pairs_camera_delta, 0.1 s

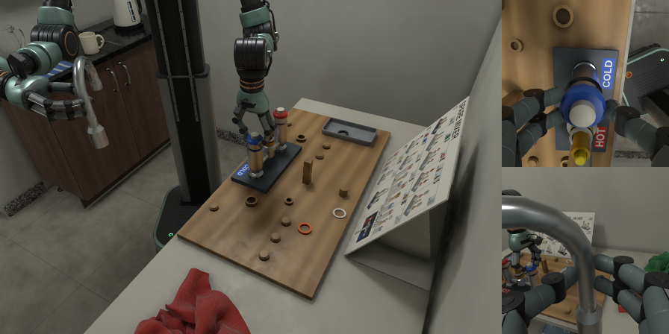R -343 -129 722, 97 23 -5, -19 63 -76, 13, tips 0 -15 144, 12 15 145, -12 14 145. L 9 -81 968, 4 77 64, -86 -30 42, 34, tips 0 25 144, 12 -27 146, -12 -26 146. Base. Camera 717, -3 -77 -64

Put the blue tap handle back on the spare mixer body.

R: position x=+0 y=-1 z=+0 grip=-13 thumb thumb_x=+0 thumb_y=+31 thumb_z=-18 index index_x=+0 index_y=-29 index_z=-16 middle middle_x=+0 middle_y=-30 middle_z=-16 | L: position x=+0 y=-1 z=-1 rotation rx=+0.0 ry=-0.1 rz=+0.2 grip=-15 thumb thumb_x=+0 thumb_y=-29 thumb_z=-14 index index_x=+0 index_y=+24 index_z=-9 middle middle_x=+0 middle_y=+24 middle_z=-9 | base forward=+0 left=+0 turn_left=+0.0
